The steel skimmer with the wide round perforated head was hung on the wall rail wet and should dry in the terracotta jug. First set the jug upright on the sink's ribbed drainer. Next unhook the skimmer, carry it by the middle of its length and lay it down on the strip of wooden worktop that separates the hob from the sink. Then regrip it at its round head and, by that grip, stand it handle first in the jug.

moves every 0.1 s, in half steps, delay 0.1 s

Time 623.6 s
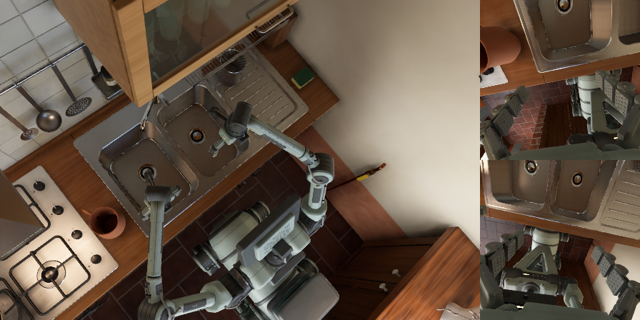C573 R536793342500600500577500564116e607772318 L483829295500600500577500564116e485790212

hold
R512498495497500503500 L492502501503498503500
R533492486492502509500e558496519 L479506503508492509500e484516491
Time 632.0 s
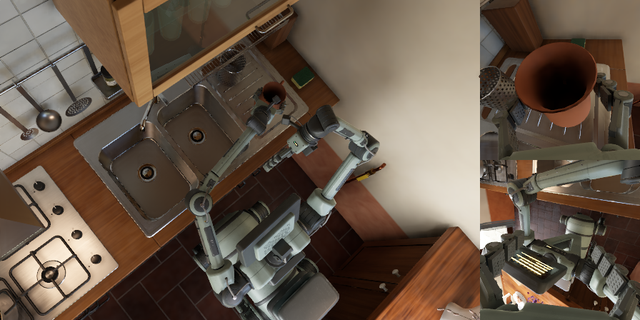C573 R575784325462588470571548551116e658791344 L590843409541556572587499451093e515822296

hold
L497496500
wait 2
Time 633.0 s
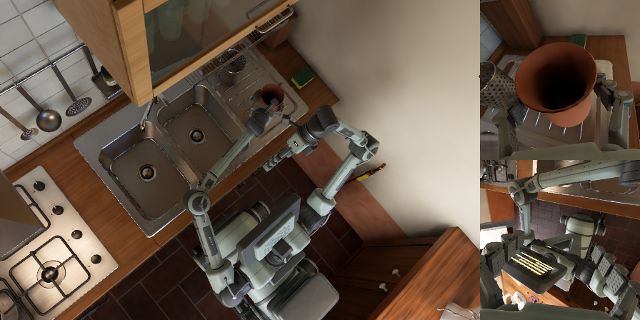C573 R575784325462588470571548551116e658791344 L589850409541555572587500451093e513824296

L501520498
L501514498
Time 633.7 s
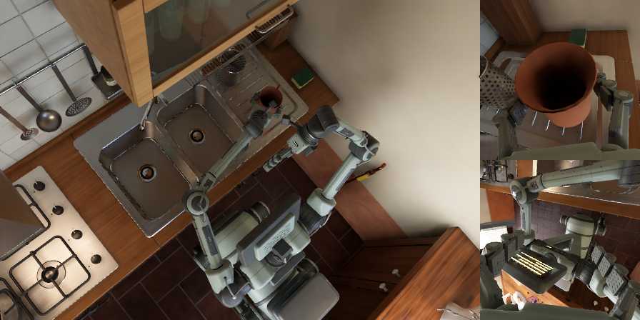C573 R575784325462588470571548551116e658791344 L589854409541555572587500451093e512826297

L500502500500500500523
hold
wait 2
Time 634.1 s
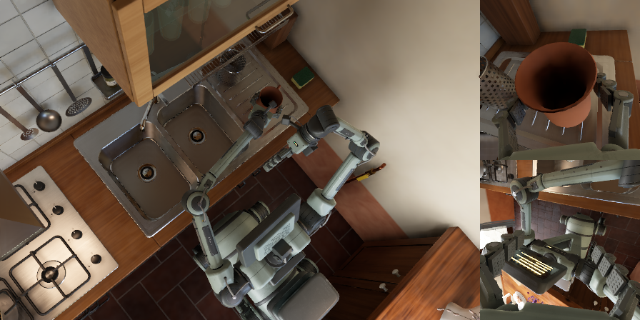C573 R575784325462588470571548551116e658791344 L590854409541555572587500451093e512826297

hold
hold
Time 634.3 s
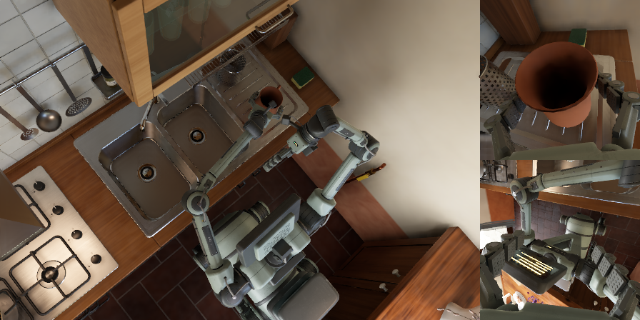C573 R575784325462588470571548551116e658791344 L589855409541555572587500451110e512826297

hold
hold
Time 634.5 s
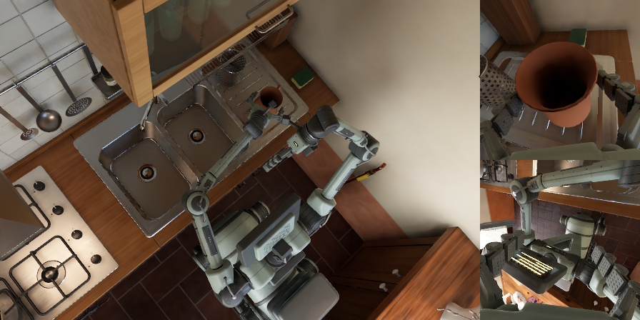C573 R575784325462588470571548551116e658791344 L589855409541555572587499451116e512826297

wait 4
L503500500
hold
hold
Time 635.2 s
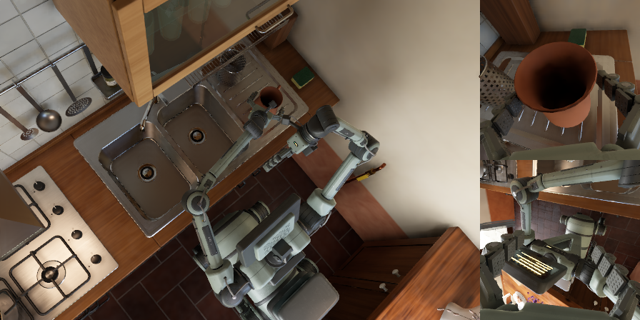C573 R575784325462588470571548551116e658791344 L590855409541555572587499451116e513826297

hold
L489488482
L477472462
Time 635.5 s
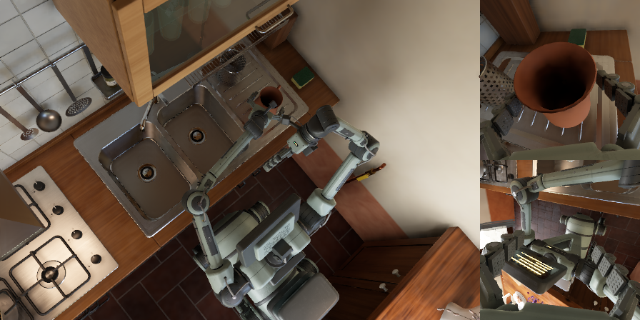C573 R575784325462588470571548551116e658791344 L590855409541555572587499451116e513826297

L466456444
L460448433502500501500e445454447
